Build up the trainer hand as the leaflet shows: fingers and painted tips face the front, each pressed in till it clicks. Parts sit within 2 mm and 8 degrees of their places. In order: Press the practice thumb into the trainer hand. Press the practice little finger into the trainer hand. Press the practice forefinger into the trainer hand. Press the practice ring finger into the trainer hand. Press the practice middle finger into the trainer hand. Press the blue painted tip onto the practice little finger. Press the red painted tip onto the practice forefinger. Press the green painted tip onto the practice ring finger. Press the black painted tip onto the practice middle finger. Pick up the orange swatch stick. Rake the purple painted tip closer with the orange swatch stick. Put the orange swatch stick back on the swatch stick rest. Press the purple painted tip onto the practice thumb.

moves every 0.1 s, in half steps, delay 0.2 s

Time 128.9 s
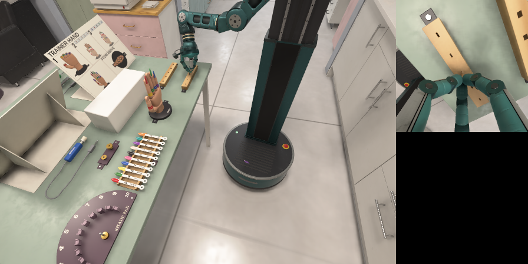C552 R479659482492600502477496597002t500492653i508505654m491505653e537591467

Rt500516491i480488485m518490486
Rt500516490i479488484m519489485
R500498500t500516491i480488485m518489486
R500488500t500515491i480488486
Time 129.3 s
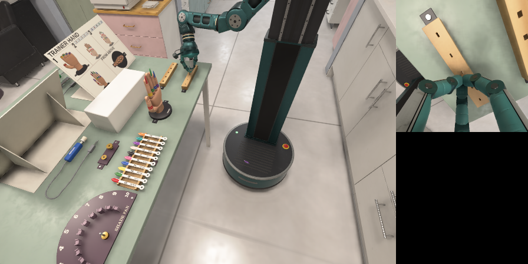C552 R479659482492600502477496597000t500493652i507504652m493504652e537591467

R496474496500504502500
R487460485502510506500
R477450473504514508500
R464442459504516510500
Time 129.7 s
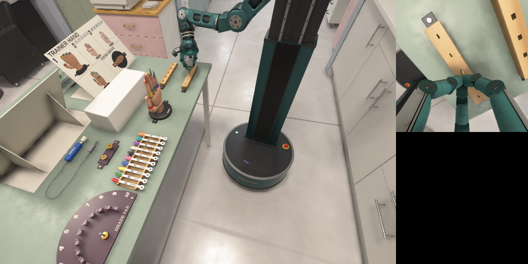C552 R478655481490600503479495598000t500493652i507504652m493504652e538592467

R452438446502516510500
R451440436502512508500
R451440432502506506500
R453440430
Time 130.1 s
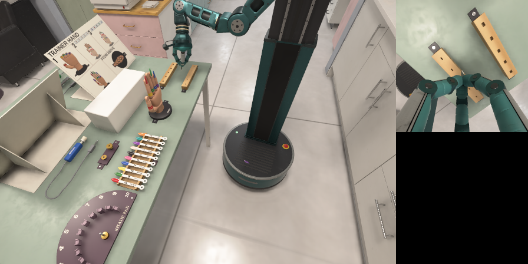C552 R469642471484598507491492599000t500493652i507504652m493504652e538593462

R457440430500498502500
R457442430500494502500
R455442430500492500500
R455440430498492498500
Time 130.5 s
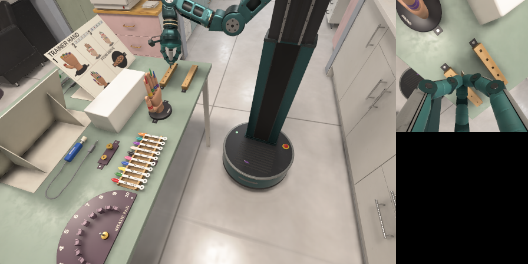C552 R457628454481598508491491599000t500493652i507504652m493504652e529588454

R455440430498490496500
R457442428498490494500
R461444426498490494500
R465450423496490494500
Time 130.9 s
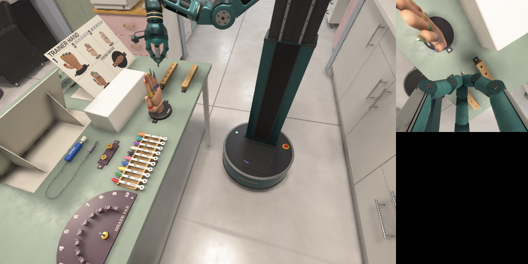C552 R449616440484598506484491598000t500493652i507504652m493504652e520579449

R473456423496492492500
R487468431498494494500i481487486
R498480442498496496500i481487486
R504492460498498496500i481487486
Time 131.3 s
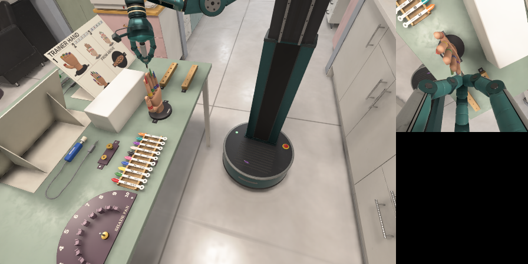C552 R442606424489599503478494597000t500493652i507504652m493504652e509564441

R503496474498500498500i481487486
R502498488i481487486
Ri481487486m518489487
Ri481487486
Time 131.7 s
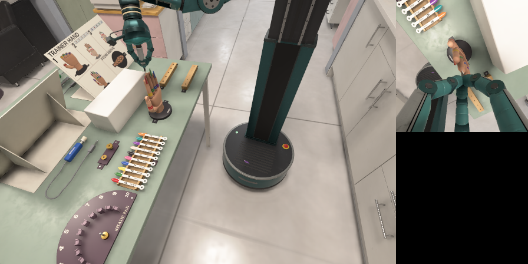C552 R442604415492600502477496597000t500493652i507504652m493504652e507559436

Ri481487486
Ri481487486
R504500500500502500500i481487486
R512502502500504500500i481487486
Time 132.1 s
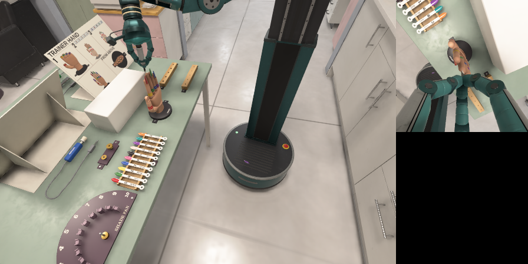C552 R442604415491600502477496597000t500493652i507504652m493504652e507560436

R514506503500504500500i481487486
R506512500i481487486
R502516500i481487486
R500518500i481487486
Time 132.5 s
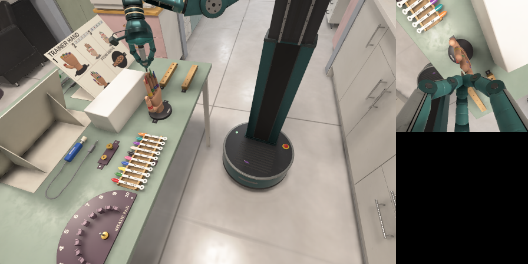C552 R444605416491600502479496598000t500493652i507504652m493504652e509563436

R498518500i481487486
R496514500i481486486m518489487
R498510502i481486486m518489487
R500506500i481486486m518489487
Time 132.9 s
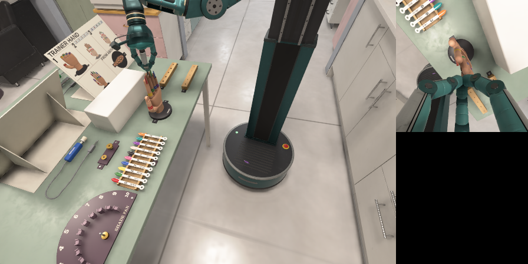C552 R444609416492600502479496598000t500493652i507504652m493504652e509564436

R500508500i481486486m518489487
R500508500i481486486m518489487
R500508500502500502500i481486486m518489487
R498508500502500506500i481486486m518489487
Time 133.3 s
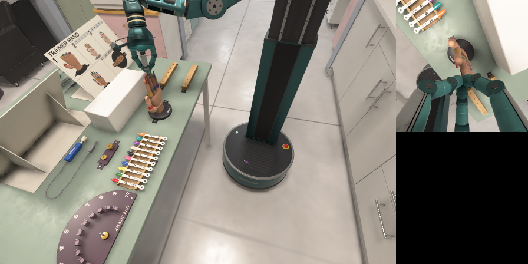C552 R444611416491600502479496598000t500493652i507504652m493504652e510564436

R498512500504500510500i481486486m518489487
R500516500503500514500t501515492i481486486m518489487
R500518500503500514500t501515492i481486486m518489487
R500520500504500510500i481486486m518489487
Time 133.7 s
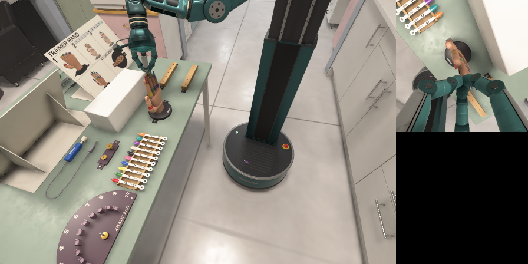C552 R443611416484599504479492598000t500494652i507504652m494504652e513569436

R500520500504500506500t501515492i481486486m518489487
Rt501515492i481486486m518489487
Rt501515492i481486486m518489487
Rt501515492i481485485m518489487
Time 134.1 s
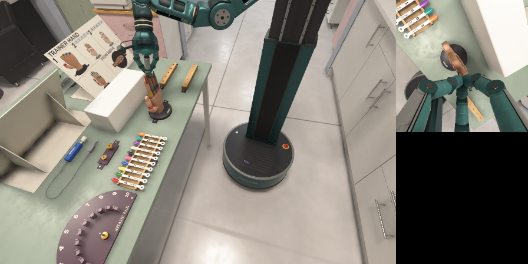C552 R444613416478597506480489597000t500494652i507504652m494504652e515573435

Rt501515491i481485485m518489487
R496510500t501515491i481485485m518489487
R496504500t501515492i481485486m518489487
R496500502t501514492i481485486m518489487
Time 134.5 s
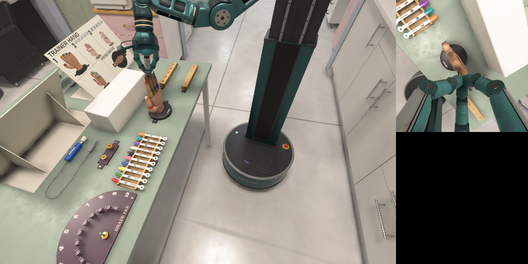C552 R444613416478597506480489597000t500494652i507504652m493504652e515574435

R498496502t501514492i481485485m518489487
R498496502t501515492i481485485
Rt501515492i481485485m518489487
Rt501515492i481485485m518489487
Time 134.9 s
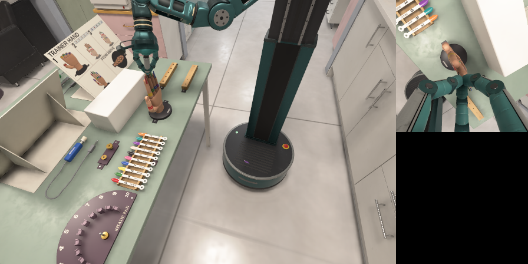C552 R443612416479597506480489597000t500494652i507504653m493504652e515573435

Rt501515491i481485485m518489487
Rt501515491i481485485m518489487
Rt501515491i481485484m518489487
Rt501515491i481485484m518489487
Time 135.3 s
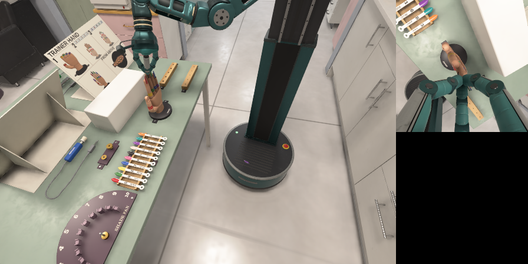C552 R443612416479597506480489597000t500494652i507504653m493504652e515573435

Rt501515491i481485484m518489487
Rt501515491i481485484m518489487
Rt501514492i481486486m517490488
R500498500t500507497i491493494m509495495
R500500500t500499500i500500501m500500501
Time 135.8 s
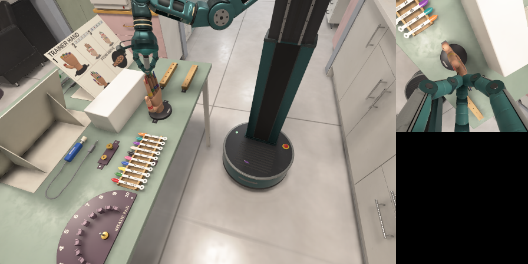C552 R443612416479597506480489597000t500494652i507504653m493504652e515573435

Ri501500500m499500500
Rt500498499i501501499m499501499
Ri501501499m498501499
Rt500497500i502501499m497502500
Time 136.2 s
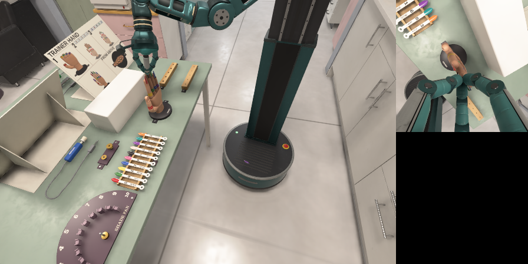C552 R443612416478597506480489597002t500492653i509505654m492505653e515573435

R500492500t500492500i506503499m493504500
R500480500
R504476500t500495500i504502500m496502500
R512480502498498504500
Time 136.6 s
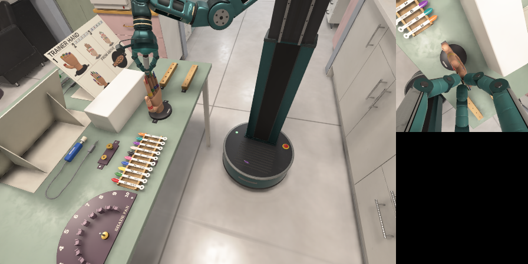C552 R443611416478597506480489597011t500486652i512507652m488507652e515573435

R528494507496496508500
R549510514494494512500
R565530517492492512500
R573550517494492510500
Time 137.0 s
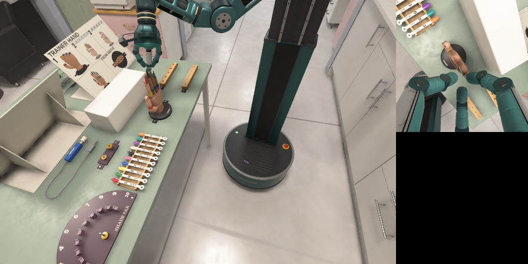C552 R449609417472596503478491597018t500483652i515509652m485508652e520580437

R573564515496490504500
R570570513496490500500
R564570511496490498500
R560564508498490496500
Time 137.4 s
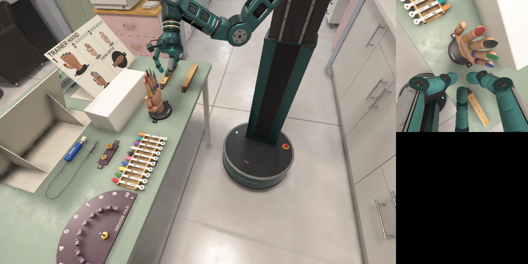C552 R463619420468595497472493596018t500483652i515509652m485508652e533592440

R554556508500492494500
R548550508502496492500
R550554510502498490500
R554566510502500490500
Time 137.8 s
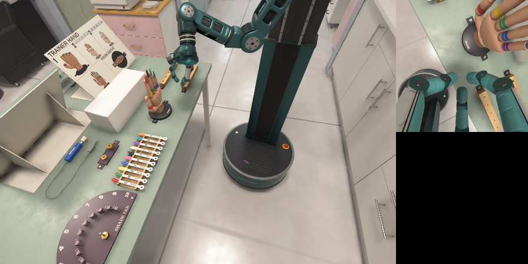C552 R476633422471596494466496594018t500483652i515509652m485508652e546601442

R560574512502500490500
R564576513500500490500
R568574511500502492500
R570570511502502492500
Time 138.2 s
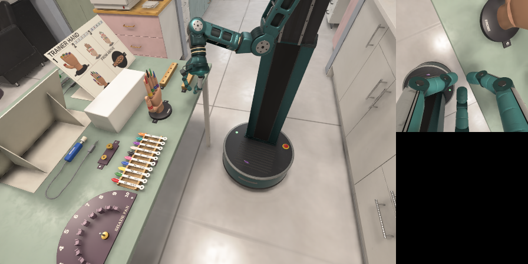C552 R488648424478597495465497594018t500483652i515509652m485508652e557606442

R572566511502502492500
R574564509500500492500
R578562509500500494500
R580560509502500494500
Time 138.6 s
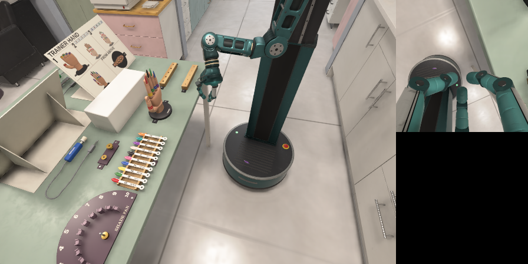C552 R504663427484599496466498594018t500483652i515509652m485508652e571609442

R582556507502500492500
R584554505502500492500
R586550505502500494500
R588546506502500494500
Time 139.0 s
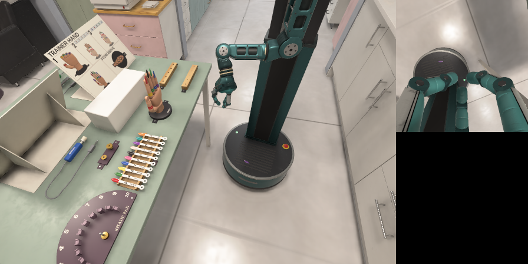C552 R522676428489599497466499594018t500483652i515509652m485508652e586610442

R590542504502500494500
R592538502502500492500
R590534502502498492500
R586530501500498494500
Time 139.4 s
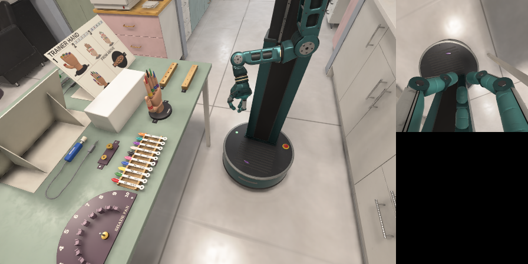C552 R545687429495600499466499594018t500483652i515509652m485508652e604608440

R576522499500498496500
R560516498502498496500
R546512500
R538510500500500496500
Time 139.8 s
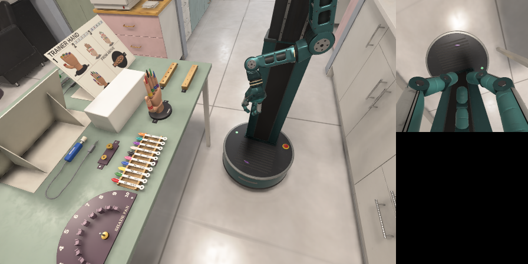C552 R560692429498600499464500593018t500483652i515509652m485508652e612606438

R526506499
hold
hold
hold
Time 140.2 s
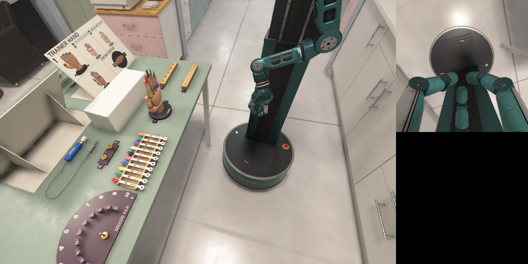C552 R567694429500600500464500593018t500483652i515509652m485508652e617604437

hold
Rt500499501m499500501
Rt500489504i510506503m490506504
Rt500466507i529517507m471517507
